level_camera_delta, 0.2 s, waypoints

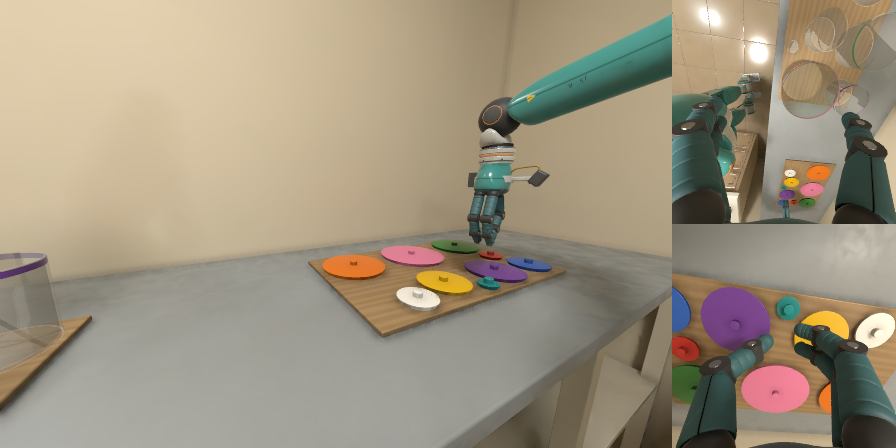R 320 108 461, 0 100 -3, -80 -2 -60, 22, tips 0 -20 145, 12 19 147, -12 19 146. L -380 -187 -18, 0 100 0, -51 0 86, 126, tips 0 75 145, 12 -74 147, -12 -74 147. Base. Head -35 10. Camera 1083, 0 18 98, 100 0 0

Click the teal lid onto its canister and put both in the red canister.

R500499499500500500501t500500500i500500500m500500500 L500500499 B500500500
